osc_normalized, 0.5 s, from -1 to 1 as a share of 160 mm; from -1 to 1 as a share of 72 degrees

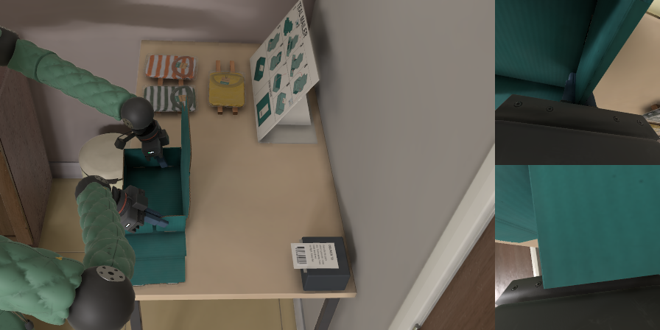R 692 51 831, 80 -4 -60, 5 100 0, 2. L 704 291 802, 31 0 -95, 2 100 0, 8. Camera 679 -881 2097, 16 65 -74, 99 -14 8

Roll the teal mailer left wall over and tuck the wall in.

[0.000, -0.006, -0.001, 0.000, 0.001, -0.003, 0.91, 0.055, -0.005, -0.007, -0.016, -0.173, -0.012, 0.85]
